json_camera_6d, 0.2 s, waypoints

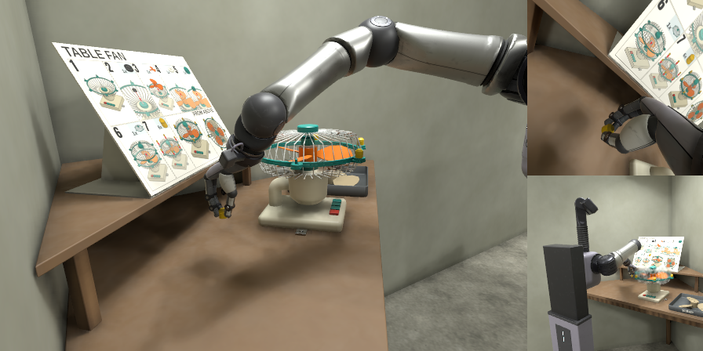R -75 65 611, 4 96 27, -78 -13 61, 7, tips 12 28 104, 20 48 105, 6 49 105, -9 35 47. Base. Camera 1096, -4 -96 -27
{"arm": {"position": [-0.075, 0.065, 0.611], "rotation": [-0.627, 0.235, -0.743, -0.778, -0.135, 0.614], "gripper": 0.007, "thumb": [0.012, 0.028, 0.104], "index": [0.020, 0.048, 0.105], "middle": [0.006, 0.049, 0.105], "ring": [-0.009, 0.035, 0.047]}, "base": [0.000, 0.000, 0.000]}

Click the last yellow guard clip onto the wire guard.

{"arm": {"position": [-0.038, 0.003, 0.616], "rotation": [-0.535, 0.252, -0.807, -0.843, -0.098, 0.528], "gripper": 0.000, "thumb": [0.014, 0.043, 0.099], "index": [0.019, 0.040, 0.102], "middle": [0.005, 0.040, 0.101], "ring": [-0.009, 0.036, 0.047]}, "base": [0.000, 0.000, 0.000]}
